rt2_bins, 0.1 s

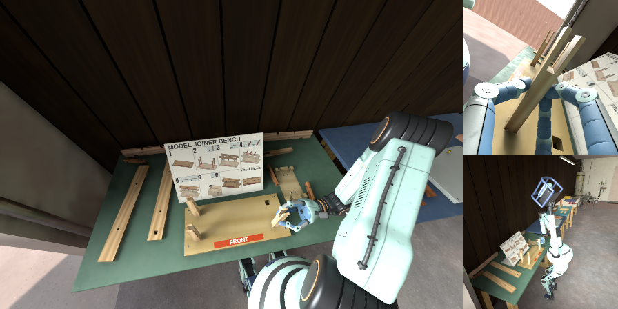R 188 -12 111, -4 100 1, 100 4 0, 13, tips 0 -22 146, 6 10 141, -5 10 141. Base. Head -10 52. Camera 47 197 710, 61 -11 -79, -17 -99 0

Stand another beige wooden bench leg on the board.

0 128 128 129 128 128 128 255 128 120 133 134 133 133 122 133 134 128 128 128 128 128
